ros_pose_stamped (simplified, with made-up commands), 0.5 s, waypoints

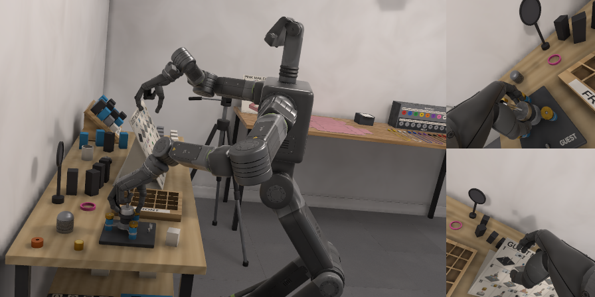R 483 -34 313, 0 0 -100, 100 3 0, 45, tips 15 17 124, 24 77 125, 7 77 126, -10 40 66, -21 40 59. L 411 378 90, -1 0 -100, -98 -21 1, 45, tips 15 -17 124, 23 -76 125, 7 -77 125, -10 -40 66, -22 -39 60. Base. Camera 41 1668 690, 8 -96 -27, -98 -12 14
right_pose: {position: {x: 0.4828, y: -0.0336, z: 0.3125}, orientation: {x: 0.697, y: 0.717, z: 0.000, w: 0.002}}
right_gripper: {position: 0.0449}
right_thumb: {thumb_x: 0.0148, thumb_y: 0.0170, thumb_z: 0.1240}
right_index: {index_x: 0.0237, index_y: 0.0766, index_z: 0.1253}
right_middle: {middle_x: 0.0067, middle_y: 0.0772, middle_z: 0.1256}
right_ring: {ring_x: -0.0098, ring_y: 0.0402, ring_z: 0.0658}
right_little: {little_x: -0.0212, little_y: 0.0395, little_z: 0.0592}
left_pose: {position: {x: 0.4114, y: 0.3782, z: 0.0902}, orientation: {x: 0.777, y: -0.630, z: -0.001, w: 0.004}}
left_gripper: {position: 0.0447}
left_thumb: {thumb_x: 0.0153, thumb_y: -0.0168, thumb_z: 0.1244}
left_index: {index_x: 0.0234, index_y: -0.0765, index_z: 0.1252}
left_middle: {middle_x: 0.0067, middle_y: -0.0766, middle_z: 0.1249}
left_ring: {ring_x: -0.0100, ring_y: -0.0402, ring_z: 0.0658}
left_little: {little_x: -0.0215, little_y: -0.0390, little_z: 0.0595}
base: {forward: 0.0000, left: 0.0000, turn_left: 0.000}

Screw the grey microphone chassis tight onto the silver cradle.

right_pose: {position: {x: 0.4834, y: -0.0337, z: 0.3123}, orientation: {x: 0.697, y: 0.717, z: 0.000, w: 0.001}}
right_gripper: {position: 0.0446}
right_thumb: {thumb_x: 0.0142, thumb_y: 0.0169, thumb_z: 0.1245}
right_index: {index_x: 0.0237, index_y: 0.0768, index_z: 0.1253}
right_middle: {middle_x: 0.0072, middle_y: 0.0774, middle_z: 0.1256}
right_ring: {ring_x: -0.0099, ring_y: 0.0404, ring_z: 0.0653}
right_little: {little_x: -0.0209, little_y: 0.0395, little_z: 0.0593}
left_pose: {position: {x: 0.4133, y: 0.3787, z: 0.0907}, orientation: {x: 0.913, y: -0.407, z: 0.000, w: 0.002}}
left_gripper: {position: 0.0446}
left_thumb: {thumb_x: 0.0153, thumb_y: -0.0162, thumb_z: 0.1244}
left_index: {index_x: 0.0234, index_y: -0.0764, index_z: 0.1252}
left_middle: {middle_x: 0.0066, middle_y: -0.0760, middle_z: 0.1249}
left_ring: {ring_x: -0.0101, ring_y: -0.0404, ring_z: 0.0653}
left_little: {little_x: -0.0213, little_y: -0.0390, little_z: 0.0596}
base: {forward: 0.0000, left: -0.0001, turn_left: -0.001}
